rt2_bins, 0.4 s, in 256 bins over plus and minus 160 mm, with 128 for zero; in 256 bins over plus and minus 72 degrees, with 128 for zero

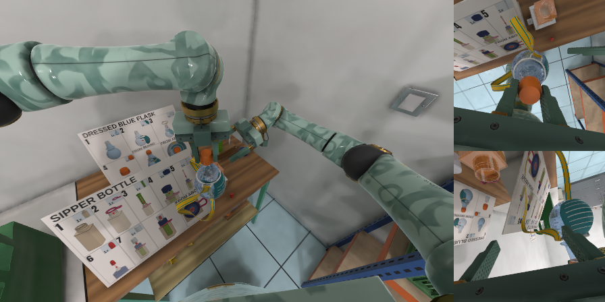R 507 -52 1087, -29 86 -41, -95 -32 0, 100. L 388 10 1178, -1 1 -100, -1 -100 -1, 35. Base. Camera 121 -11 1461, 70 -8 -71, -12 -99 0

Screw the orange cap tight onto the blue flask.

0 128 128 128 128 128 128 22 128 128 128 128 128 128 196 118 139 129
